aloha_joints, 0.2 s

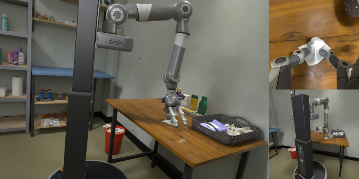R joints 4 71 -5 115 -17 -20 106, 480 -52 778, 17 2 -99, 11 -99 0, 29, tips 0 -28 176, 30 124 157, 0 25 178, -30 124 157. Torso joints 969. Base. Camera -46 -1096 1162, 23 95 -19, 97 -21 13
[0.069, 1.234, -0.079, 2.013, -0.304, -0.341, 1.844, 0.19, 0.000, -0.028, 0.176, 0.030, 0.124, 0.157, 0.000, 0.025, 0.178, -0.030, 0.124, 0.157, 0.969, 0.000, 0.000, 0.000]

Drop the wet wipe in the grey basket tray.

[0.068, 1.251, -0.079, 2.000, -0.298, -0.347, 1.842, 0.20, 0.000, -0.028, 0.176, 0.030, 0.125, 0.157, 0.000, 0.026, 0.178, -0.030, 0.125, 0.157, 0.969, 0.000, 0.000, 0.000]
